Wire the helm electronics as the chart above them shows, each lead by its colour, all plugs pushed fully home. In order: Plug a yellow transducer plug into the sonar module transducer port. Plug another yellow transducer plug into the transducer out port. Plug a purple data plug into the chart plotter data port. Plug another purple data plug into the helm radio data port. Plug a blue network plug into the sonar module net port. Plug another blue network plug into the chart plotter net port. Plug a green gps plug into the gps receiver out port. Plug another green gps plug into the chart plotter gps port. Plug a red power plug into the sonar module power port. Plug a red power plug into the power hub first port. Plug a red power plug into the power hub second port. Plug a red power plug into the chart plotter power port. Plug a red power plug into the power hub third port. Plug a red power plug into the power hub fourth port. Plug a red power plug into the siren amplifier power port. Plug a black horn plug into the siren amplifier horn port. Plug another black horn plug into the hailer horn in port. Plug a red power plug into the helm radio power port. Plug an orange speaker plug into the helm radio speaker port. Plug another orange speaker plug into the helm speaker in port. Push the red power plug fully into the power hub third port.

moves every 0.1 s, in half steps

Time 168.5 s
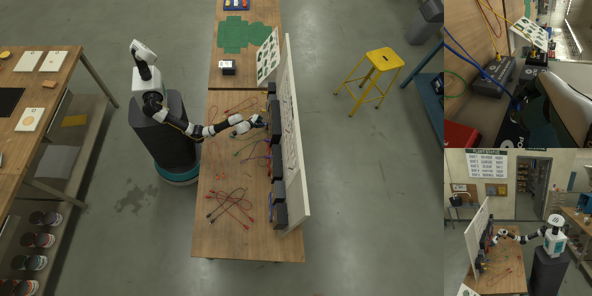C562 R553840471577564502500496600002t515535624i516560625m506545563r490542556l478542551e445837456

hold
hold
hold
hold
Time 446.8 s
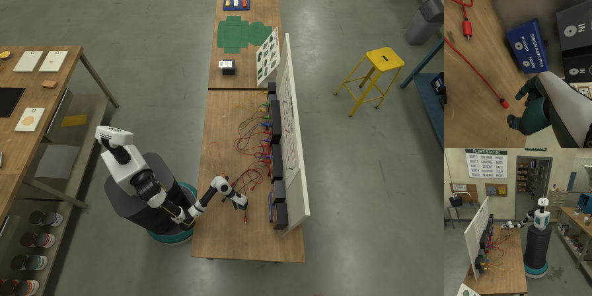C562 R511868337498587451600500496019t515523624i515571625m507543574r490540566l479539560e428857321

B511518450
B514522438
B515524432
B516524430
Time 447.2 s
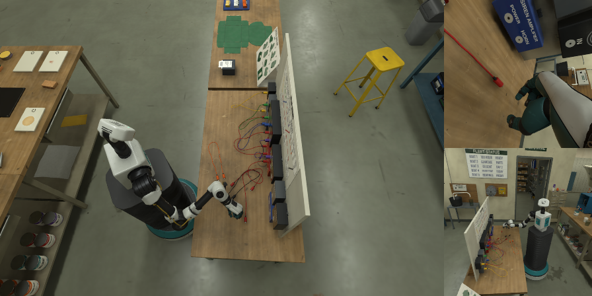C562 R502868324490587452598500480019t515523624i515571625m507543574r490540566l479539560e418857321

B515523434
B512519445
B508514460
B504508478
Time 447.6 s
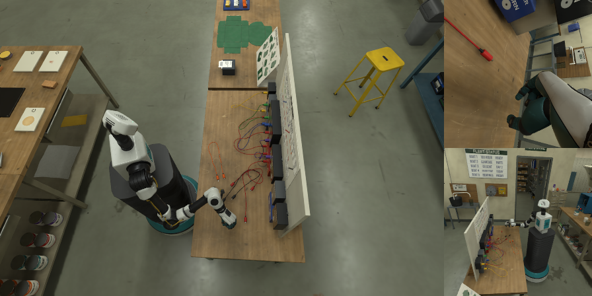C562 R491868312482587454594500465019t515523624i515571625m507543574r490540566l479539560e407857321

hold
hold
hold
hold
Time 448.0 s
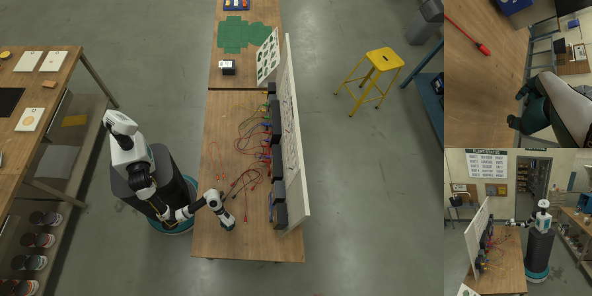C562 R490868310482587454593500463019t515523624i515571625m507543574r490540566l479539560e406857321

hold
hold
hold
hold
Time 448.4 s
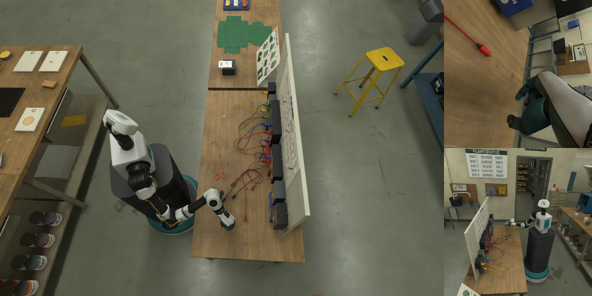C562 R490868311482587454593500464019t515523624i515571625m507543574r490540566l479539560e406857322

R526496520500492500500
R555494540502484499500
R582494560502478499500
R589494567499476498500
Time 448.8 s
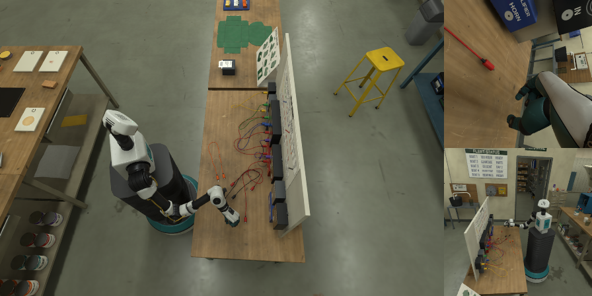C562 R497868315485587454595500470019t515523624i515571625m507543574r490540566l479539560e413859332

R593494569497476500500
R587494564497476500500
R566494550499482498500
R543494535499486498500
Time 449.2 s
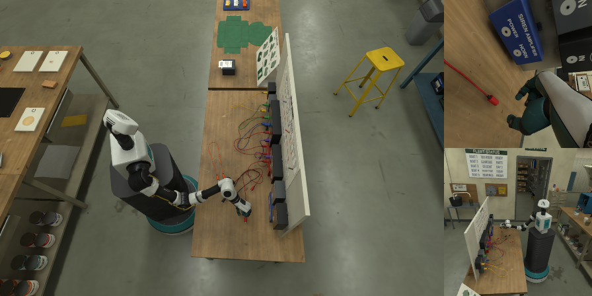C562 R517867329493587451599501487019t515523624i515571625m507543574r490540566l479539560e425856348

R521494517
hold
R498498501
hold
hold
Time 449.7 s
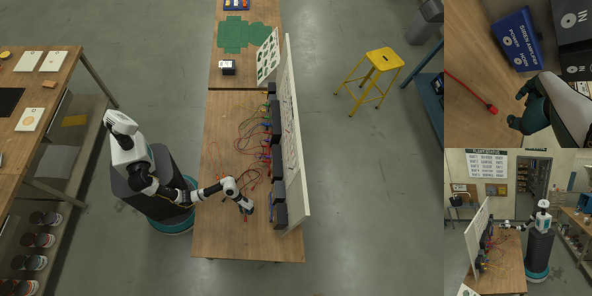C562 R520867331495587450599500490019t515523624i515571625m507543574r490540566l479539560e427855350

R497514497486498501500
R497532493470496501500
R495550491458494503500
R497550490457494501500
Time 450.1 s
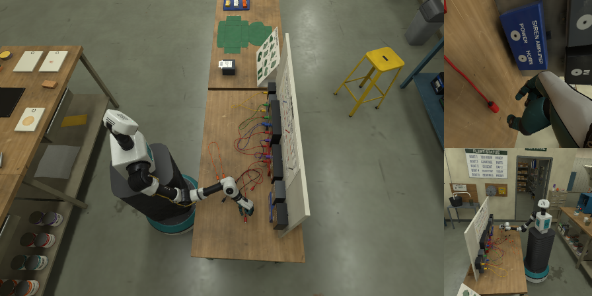C562 R520872329495577437600500492019t515523624i515571625m507543574r490540566l479539560e424858353

R497548490466494502500
R498540494477496500500
R497532497
R497528500496498501500
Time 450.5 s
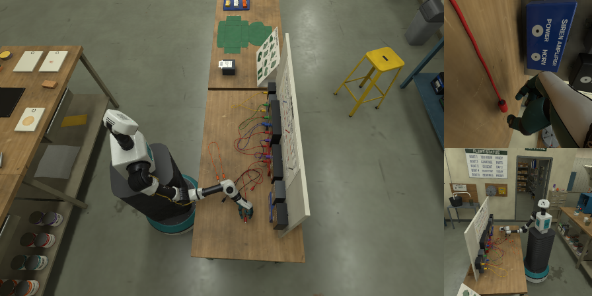C562 R520881327496565424600500495019t515523624i515571625m507543574r490540566l479539560e420860355

R497524500
R498522501500500500500
R498516501
R498508501
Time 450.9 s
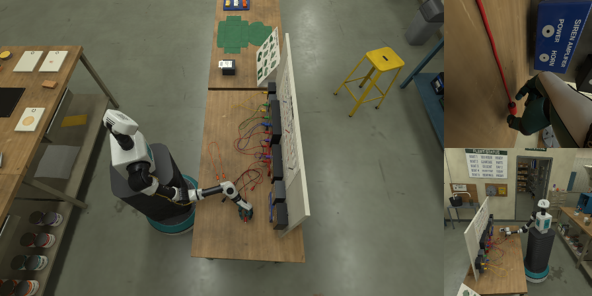C562 R520886327496564424600500495019t515523624i515571625m507543574r490540566l479539560e420860355

R497504503
hold
hold
hold
Rt500504500i500495500
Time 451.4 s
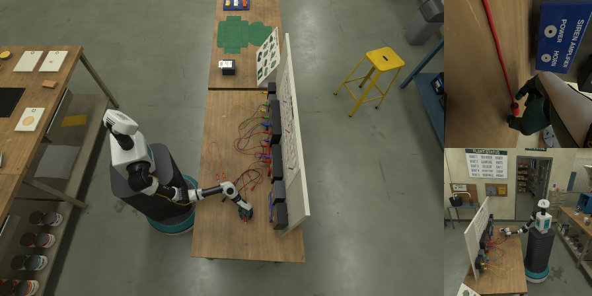C562 R520887327496565424600500495018t515523624i515571625m507543574r490540566l479539560e420860355

hold
Rt500504500i500495500
Rt500504500i500495500
Ri500495500
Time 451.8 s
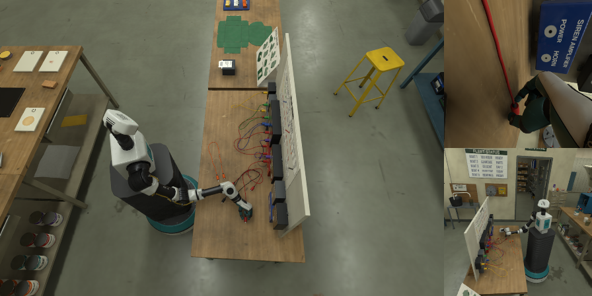C562 R520887327496565424600500495010t515528624i515564625m507543574r490540566l479539560e420860355

Rt500504500i500495500
Rt500504500i500495500
Ri501495500
Rt500501500
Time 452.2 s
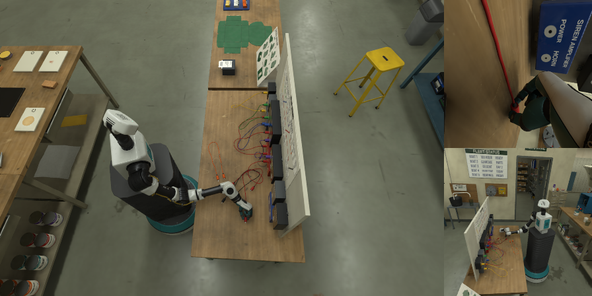C562 R520887327496565424600500495005t515531624i515560626m507543574r490540566l479539560e420860355

R497496500t501510497i502488496m500500499r500500499l500500499
Rt502522492i504478490m500500497r500500497l500500497
Rt504532486i506470484
R498496501t503524491i504478490m500500497r500500497l501500497
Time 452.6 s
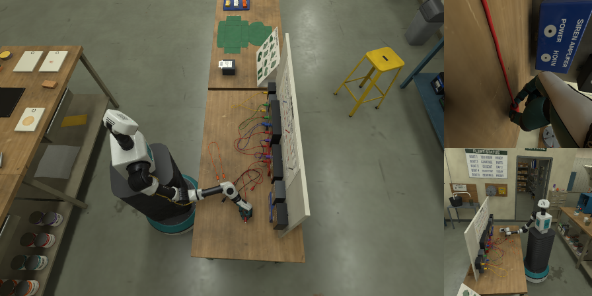C562 R520887327496565424600500495003t515533624i516558625m507543572r490540563l479539557e420860355

Rt502515495i502486495m500500497r500500497l501500497
Rm500500497
Rm500500497r500500497l500500498
Rm500500497r500500497l500500498
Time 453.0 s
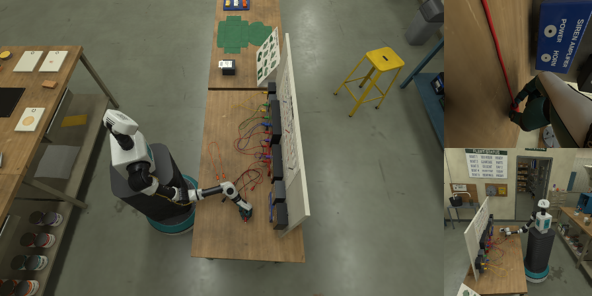C562 R520887327496565424600500495003t515532624i516558625m507543568r490540560l479540555e420860355

R498494501
R498482501m500500497r500501498l500501498
R497464500
R495444491497498500500
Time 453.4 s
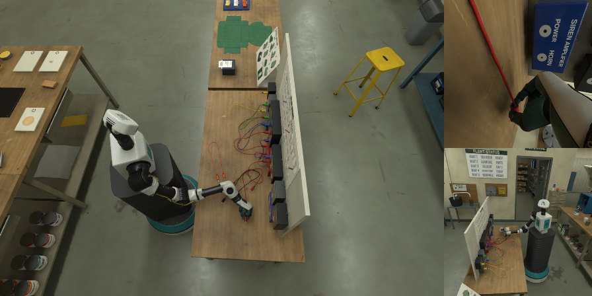C562 R520883327496565424600500495003t515532624i516558625m507544565r491541558l479540552e420860355

R495428478496498501500m500501498r499501499l500501499
R495412458495496504500
R495398443494494505500
R492392435491492508500m500501499r500501499l500501499
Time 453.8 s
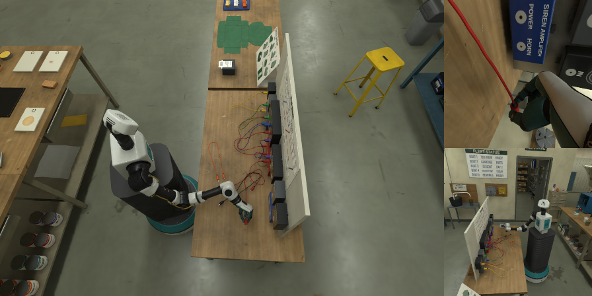C562 R520866318498561421600502499004t515532624i516558625m507545563r490542557l478541552e422858349

R491388431491492508500
R490386433492490509500
R490384436492490509500
R491382441491488508500
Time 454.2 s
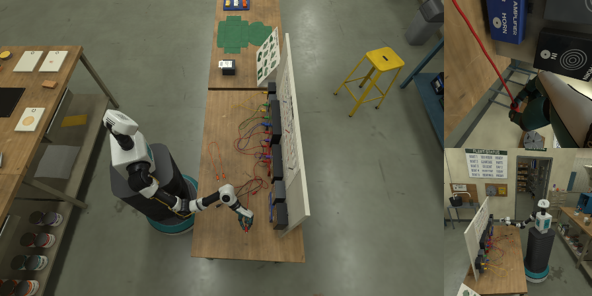C562 R518843304500557417599509506004t515532624i516558625m507545563r490542556l478542551e427852335

R491380443491488508500
R491378451491486508500
R492374461491484505500
R493370469493482503500
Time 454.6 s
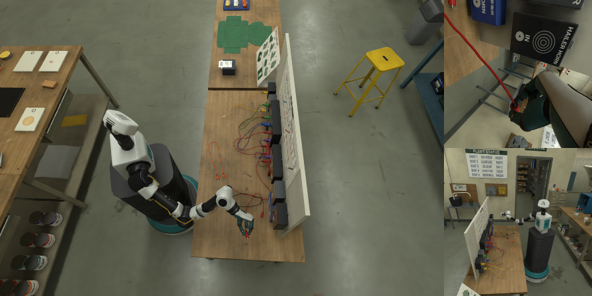C562 R517820294507551414598513516004t515532624i516558625m507545563r490542556l478542551e432841322

R493368475494480502500
R492368481494480502500
R492366486494478499500t502517494i503483493r500501500
R492368491496476498500t502515495i502485494
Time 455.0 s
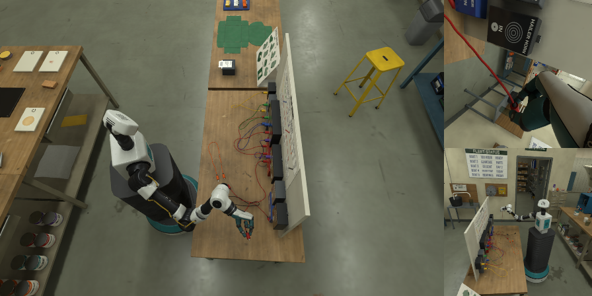C562 R517794290519548414594515529004t515532624i516558625m507545563r490543556l478542551e439828315

R492366493495474497500t502517494i502483493
R492366493496472495500t502520492i503480491
R492366493495470494500t503524491i505477490
R491374492495470491500t503527489i505474487
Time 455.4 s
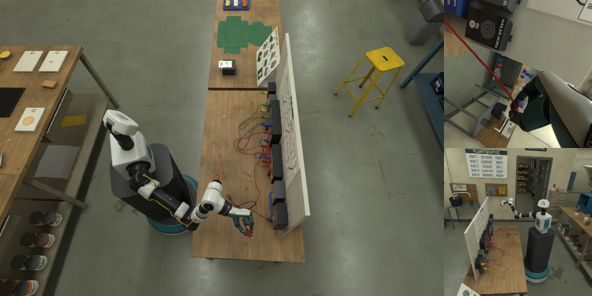C562 R517771289534545418588514545004t516533624i516558625m507545563r490543556l478542551e446813313

R491384495497472490500t503525490i505475488
R491390495497474490500t503527489i505474488
R492398496497474490500t503526489i505475488
R493402495497474490500t503527489i505474488
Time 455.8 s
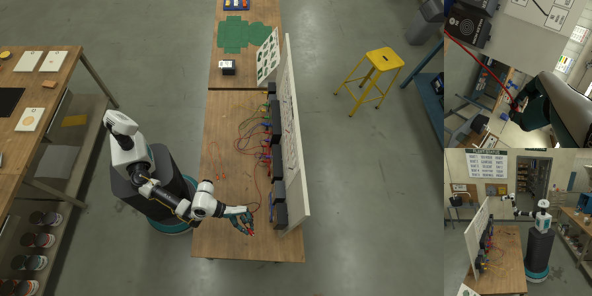C562 R516747288554540426578509562004t516533624i516558625m507545563r490543556l478542551e451798315

R493402495497474487500t503525489i505475488
R492402496496474485500t502517494i503483493m500500499r499501499l500500499
R491404495497472484500t501514495i502485494
R491404495497472484500t501516495i503484494
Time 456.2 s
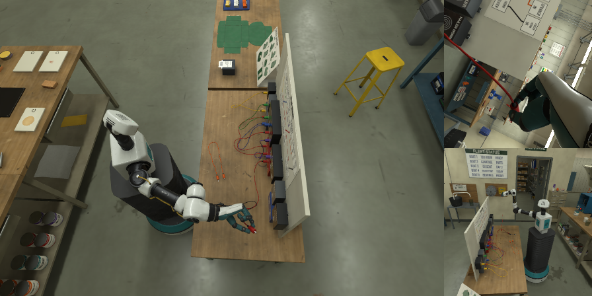C562 R516730287568534435568505574004t516533624i516559625m507545562r490544555l478542550e454784317

R491408495497474484500t502520493i504480492l500500501
R492426496497478487500t502524491i504477489m500500501r500499500
R493448498497484490500t503527489i504473487
R496472501t504529487i503470484
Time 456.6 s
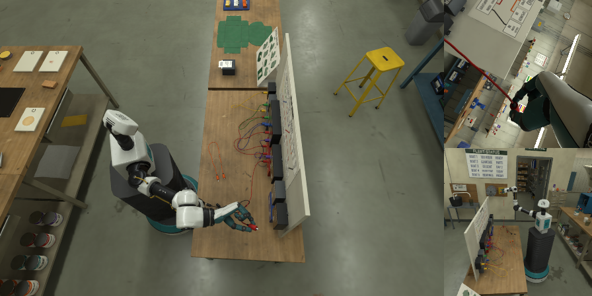C562 R515715286581526447555500584003t514533623i518558625m507545563r490543556l477542551e453771318

Rt506532485i503467482
R497494503
Ri507468483
hold
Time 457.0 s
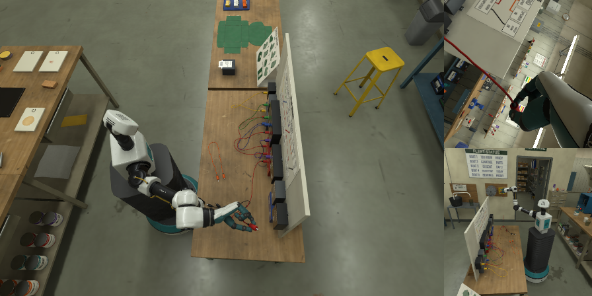C562 R515715286581526447555500584003t515533624i516558625m507545563r490543556l477542551e453770319

hold
hold
R494496502
hold
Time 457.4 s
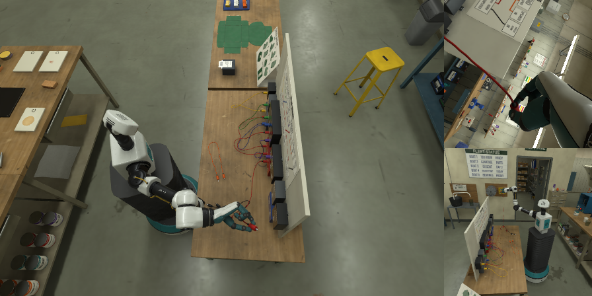C562 R515715286581525447555500584003t516533624i516558625m507545563r490543556l477542551e453770319

hold
hold
hold
hold
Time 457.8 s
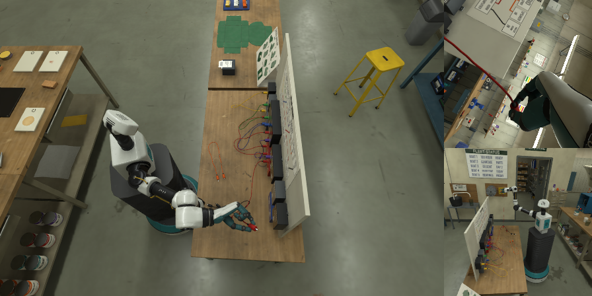C562 R515715286581525447555500584003t516533624i516558625m507545563r490543556l477542551e453770319

hold
hold
hold
hold
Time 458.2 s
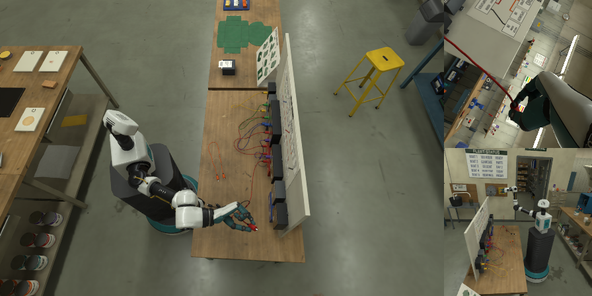C562 R515715286581526447555500584003t516533624i516558625m507545563r490543556l477542551e453770319

hold
hold
hold
hold
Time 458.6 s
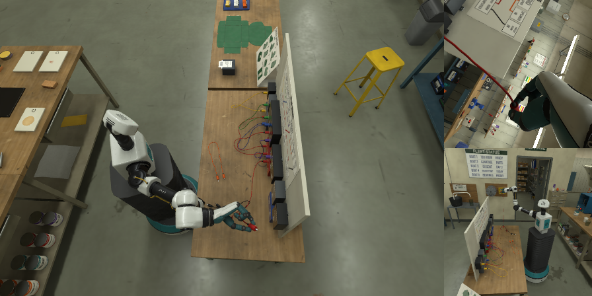C562 R515715286581526447555500584003t517533624i516558625m507545563r490543556l477542551e453770319

hold
hold
Rt503532484i507468482
hold
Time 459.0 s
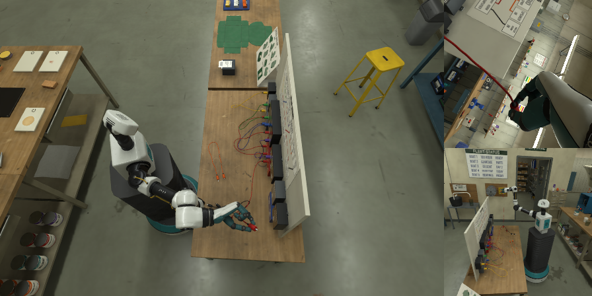C562 R515715286581526447555500584003t517534623i516558625m507545563r490543556l477542551e453770319

hold
hold
hold
hold
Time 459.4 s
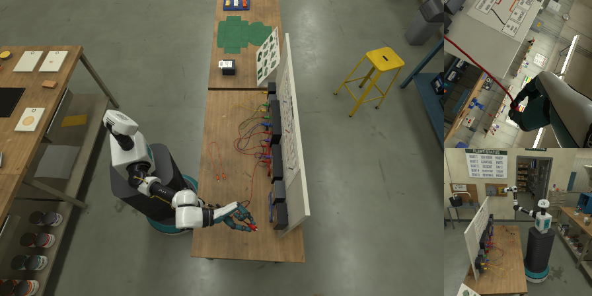C562 R515715286581526447555500584003t517534623i516558625m507545563r490543556l477542551e453770319

Rt502532485
hold
hold
hold
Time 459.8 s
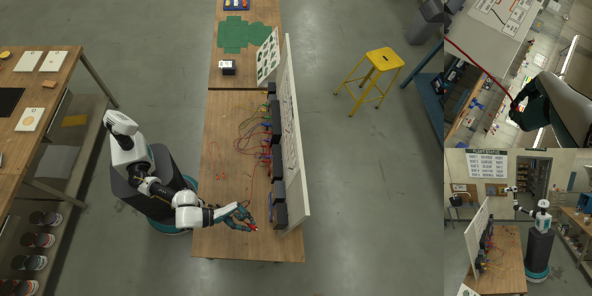C562 R515715286581526447555500584003t516534623i516558625m507545563r490543556l477542551e453770319

hold
hold
hold
hold
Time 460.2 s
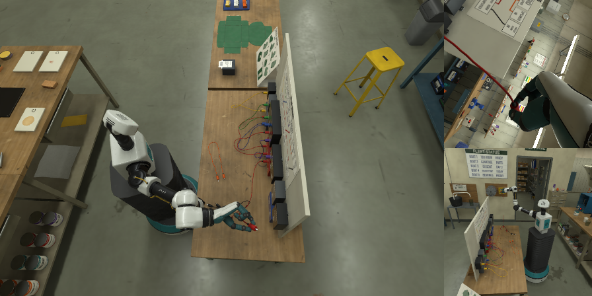C562 R515715286581526447555500584003t516534623i516558625m507545563r490543556l477542551e453770319

hold
hold
hold
hold
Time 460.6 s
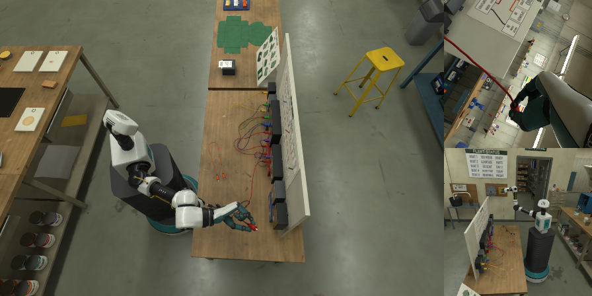C562 R515715286581526447555500584003t516534623i516558625m507545563r490543556l477542551e453770319

hold
hold
hold
hold
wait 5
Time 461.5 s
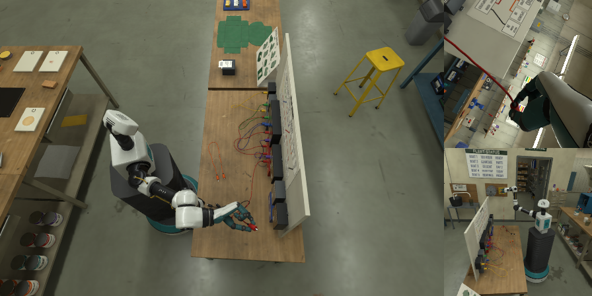C562 R515715286581526447555500584003t516534623i516558625m507545563r490543556l477542551e453770319

hold
hold
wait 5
Rt502531485i507467481
hold
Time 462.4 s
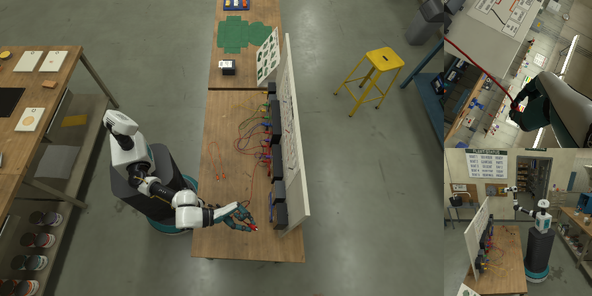C562 R515715286581526447555500584003t516534623i516558625m507545563r490543556l477542551e453770319

hold
hold
hold
hold
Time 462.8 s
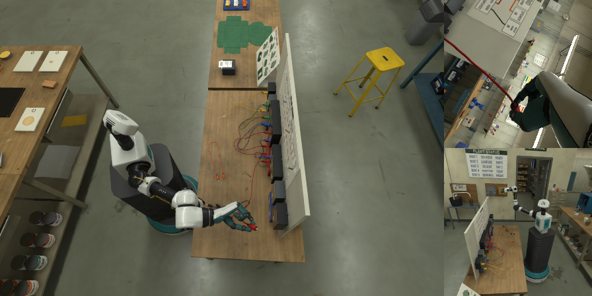C562 R515715286581526447555500584003t514533623i516558625m507545563r490543556l477542551e453770319

hold
hold
hold
hold
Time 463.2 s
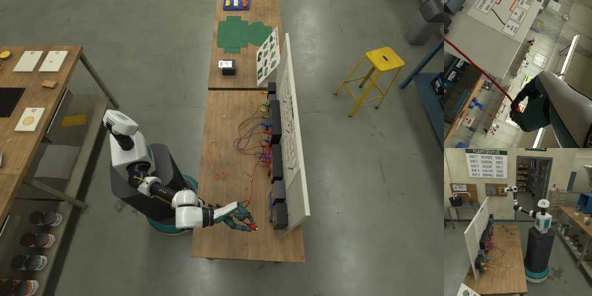C562 R515715286581526447555500584003t514533623i516558625m507545563r490543556l477542551e453770319

R492476499504500492500
R486456498509502485500
R482438497511504478500
R480430498512506477500
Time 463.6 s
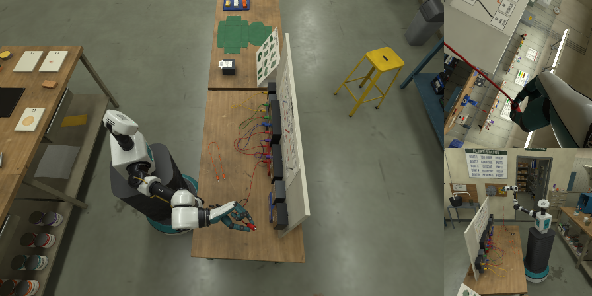C562 R514708285582521447556492583003t514533623i516558625m507545563r490543556l477542551e452768319

R482428497513506474500t505532485i506468482
R482428497513504474500
R481430495513504474500
R479428496514504473500
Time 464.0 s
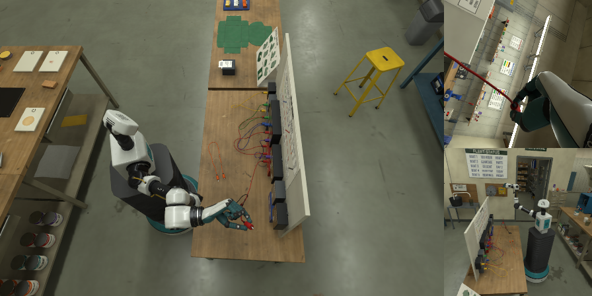C562 R511694284583512446555474579003t513533623i517558625m507545563r490543556l477542551e452762321

R479428496514504473500
R479428496514506473500
R479428496512506473500t507532485i506468482
R480430498512504473500
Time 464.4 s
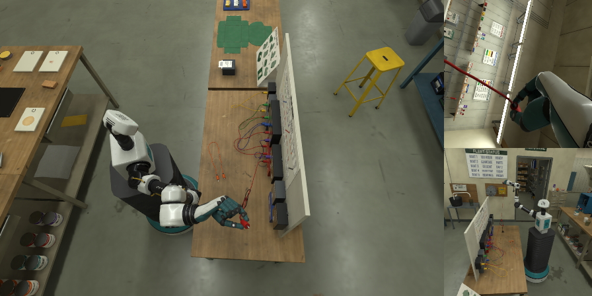C562 R507678282582501443551455573003t514533623i516558625m507545563r490543556l477542551e451757324

R479430496513504474500
R479432496513504474500
R483446501509504480500
R487462500506502485500t506529487i506471485l501500500
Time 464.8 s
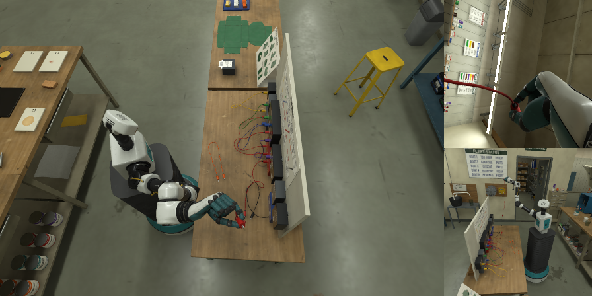C562 R504667281581493441545442568003t514533623i516558625m507545563r490543556l477542551e450751327

R491478502504500492500t504522492i504477490m500500499
R496490501502500496500t504514496i503485495r500501499l501500499
hold
hold
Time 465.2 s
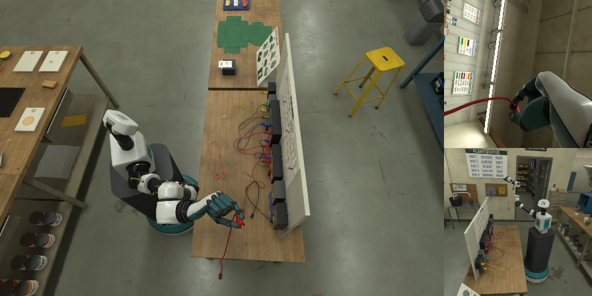C562 R504665281580492441543440567005t515532624i517558625m507545562r490544555l478542550e449750327

Rt503516495i501486494
hold
hold
hold
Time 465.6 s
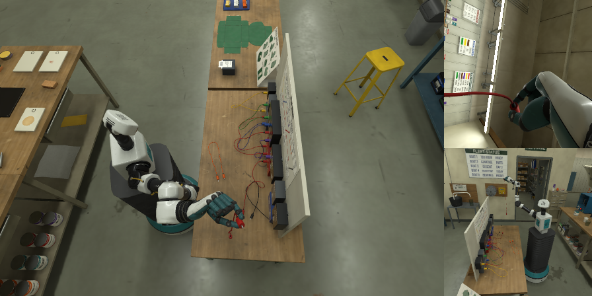C562 R504665281580492441543440568005t516532624i517558625m507545562r490544555l478542550e449750327

hold
hold
hold
R495496504
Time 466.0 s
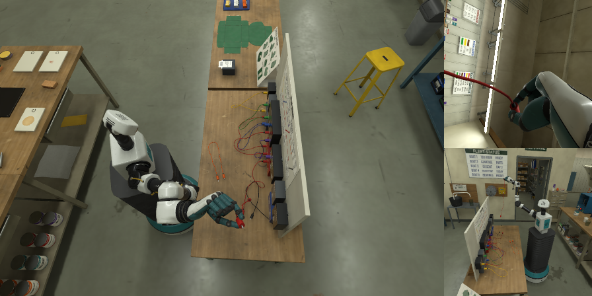C562 R504665281580492441543440568005t516532624i517558625m507545562r490544555l478542550e449751327

hold
hold
hold
R497496503
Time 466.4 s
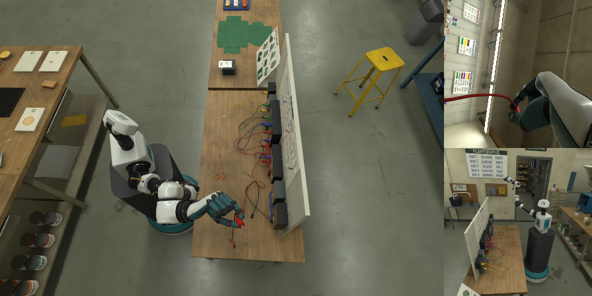C562 R504665281580492441543440567005t516532624i517558625m507545562r490544555l478542550e450751327

hold
hold
hold
hold
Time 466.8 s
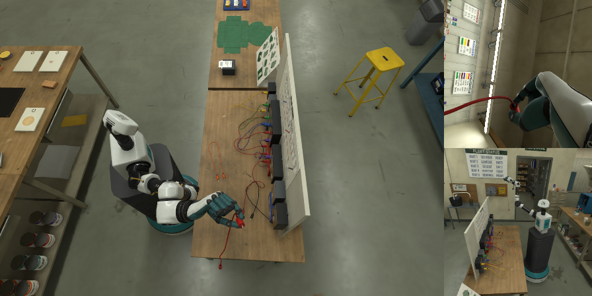C562 R504665281580492441543440568005t516532624i517558625m507545562r490544555l478542550e450751327

hold
hold
hold
hold
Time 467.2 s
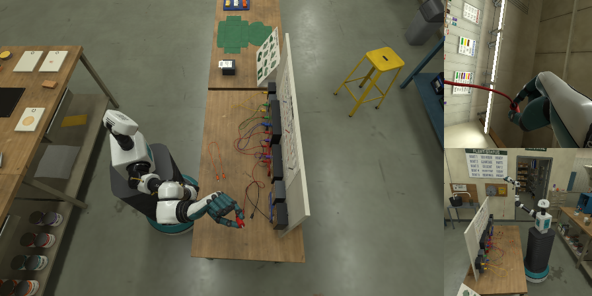C562 R504665281580492441543440568005t516532624i517558625m507545562r490544555l478542550e450751327

hold
hold
hold
hold
